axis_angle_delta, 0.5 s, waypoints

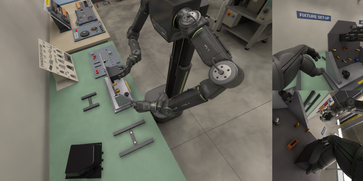R 473 96 1112, 99 1 16, -1 100 1, 81, tips 13 -8 103, 18 92 103, 4 87 106, -11 81 103, -24 88 85. L 446 313 1035, 30 -73 -62, -89 2 -46, 30, tips 12 -18 104, 20 -61 106, 5 -61 106, -8 -34 55, -18 -33 50. Base. Camera 522 691 1701, -14 -56 -82, -92 38 -11

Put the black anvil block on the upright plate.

right position: -3.7 0.2 -0.1; rotation: 0.63 0.19 -0.76 0.1; thumb: 0.0 -1.0 -0.3; index: 0.0 1.0 -0.7; middle: 0.0 1.0 -0.4; ring: 0.0 1.4 -0.4; little: 0.0 0.9 -0.7
left position: 0.0 0.0 0.0; gripper: 3.0; thumb: 0.0 0.0 -0.1; ring: 0.0 0.0 -0.1; little: 0.0 0.0 0.0
base: 0.0 0.0 0.0
